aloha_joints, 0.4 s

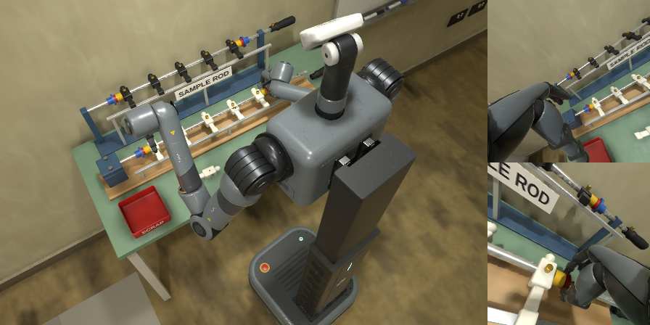R joints 7 26 -28 94 -4 -65 56, 565 -245 90, 0 0 -100, 94 -33 0, 13, tips 16 26 123, 25 67 125, 6 44 68, -13 40 61. L joints 8 20 13 137 24 -109 8, 469 336 372, 0 0 -100, -100 0 0, 96, tips 17 13 122, 29 -106 123, 6 -107 125, -18 -107 121. Torso joints 834. Base. Camera -332 512 1390, 44 -30 -85, -61 -79 -4
[0.147, 0.357, 0.223, 2.383, 0.416, -1.897, 0.146, 1.00, 0.017, 0.013, 0.122, 0.029, -0.106, 0.123, 0.006, -0.107, 0.125, -0.018, -0.107, 0.121, 0.117, 0.452, -0.497, 1.644, -0.073, -1.126, 0.984, 0.13, 0.016, 0.026, 0.123, 0.025, 0.067, 0.125, 0.006, 0.044, 0.068, -0.013, 0.040, 0.061, 0.834, 0.000, 0.000, 0.000]

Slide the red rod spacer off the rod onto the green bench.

[0.147, 0.357, 0.222, 2.383, 0.416, -1.897, 0.147, 1.00, 0.017, 0.013, 0.122, 0.029, -0.106, 0.123, 0.006, -0.107, 0.125, -0.018, -0.107, 0.121, 0.061, 0.555, -0.422, 1.667, 0.030, -1.053, 0.920, 0.00, 0.018, 0.039, 0.120, 0.024, 0.055, 0.122, 0.006, 0.044, 0.064, -0.013, 0.041, 0.057, 0.834, 0.000, 0.000, 0.000]
